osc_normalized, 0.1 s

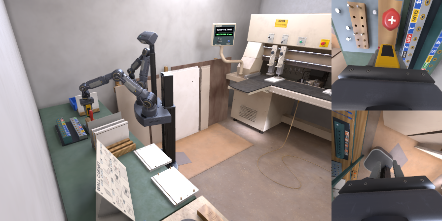R 152 -416 157, 0 0 -100, -71 -71 0, 34. L 609 63 168, 1 0 -100, 95 30 1, 42. Base. Camera 386 1820 946, -25 -87 -43, -96 28 -1

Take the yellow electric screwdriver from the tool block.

[0.000, 0.000, 0.000, 0.000, 0.000, 0.000, 0.38, 0.000, 0.000, 0.000, 0.000, 0.000, 0.000, 0.42, 0.000, 0.000, 0.000]
